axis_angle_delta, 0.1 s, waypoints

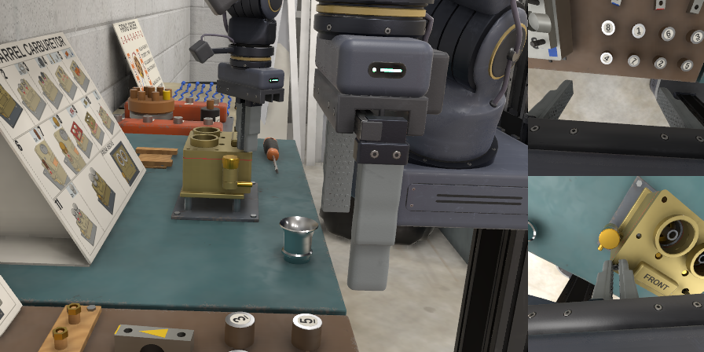R 325 33 903, 0 0 -100, 62 -79 0, 7. L 260 587 988, 0 0 -100, 0 -100 0, 110. Base. Camera 331 936 1128, -4 -95 -30, -100 3 5

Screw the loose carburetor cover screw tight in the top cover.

right position: -0.2 0.0 0.0; rotation: 0.00 0.03 -1.00 15.2; gripper: 0.0
left position: 0.0 0.0 0.0; rotation: 0.52 -0.85 -0.02 0.1
base: 0.0 0.0 0.0
